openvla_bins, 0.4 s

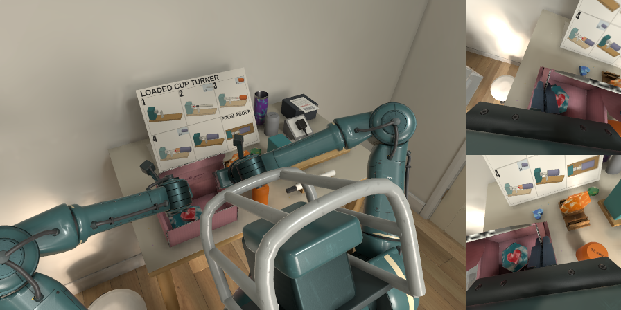R -21 65 881, -31 15 94, 90 -26 34, 2. L -190 118 815, -34 17 92, 85 -36 38, 2. Base. Camera 756, 0 -77 -64

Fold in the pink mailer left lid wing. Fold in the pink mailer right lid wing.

130 135 128 145 120 132 1 130 135 129 143 124 137 1 128 128 128
